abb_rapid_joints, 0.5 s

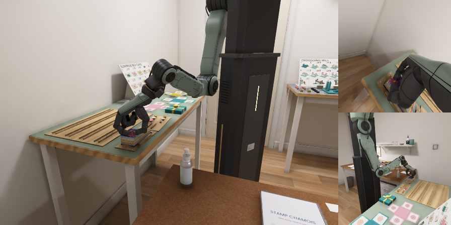R joints -114 10 102 -29 -88 48, -54 520 48, 0 0 -100, 50 87 0, 10, tips 22 35 129, 24 75 131, 8 54 76, -13 52 68. Torso joints 664. Base. Camera -705 721 342, 84 -46 -30, -49 -87 -1
MoveAbsJ [-113.7,10.3,101.7,-28.8,-88.0,48.3], vmax, fine, tool0;
g_MoveTo 10.4;
Set_thumb [22.1,35.0,128.9];
Set_index [23.9,74.8,131.0];
Set_middle [8.0,54.2,75.9];
Set_ring [-13.4,51.9,67.8];
Set_torso [664.2];
Set_base [0.0,0.0,0.0];

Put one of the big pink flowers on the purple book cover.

MoveAbsJ [-113.7,10.2,101.7,-28.8,-87.9,48.4], vmax, fine, tool0;
g_MoveTo 11.7;
Set_thumb [21.6,34.5,128.9];
Set_index [24.0,75.8,131.0];
Set_middle [8.1,54.3,75.9];
Set_ring [-13.4,52.0,67.9];
Set_base [0.1,0.0,0.0];
